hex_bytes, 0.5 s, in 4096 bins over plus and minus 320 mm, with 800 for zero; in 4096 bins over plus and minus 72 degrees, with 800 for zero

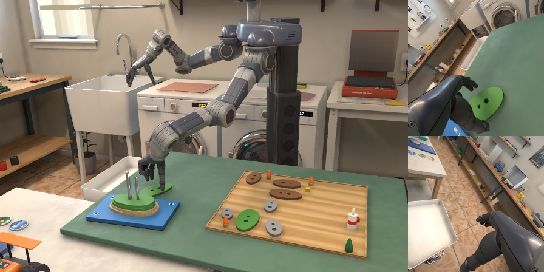R -313 379 1899, 0 100 0, -98 0 -21, 96, tips 15 -12 123, 21 106 124, 4 106 125, -13 107 122, -28 104 102. L -193 617 1295, -3 100 0, 56 2 -83, 82, tips 15 2 124, 24 -95 126, 6 -95 125, -10 -40 66, -22 -39 60. Base. Camera 657, -1 33 94, 100 3 0

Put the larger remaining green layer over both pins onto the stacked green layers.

8008008008008008000008008008008008008008008008008008008008008008007EC7ED8727FB8007D7234800800800800800800800800800800800800800800800800800800
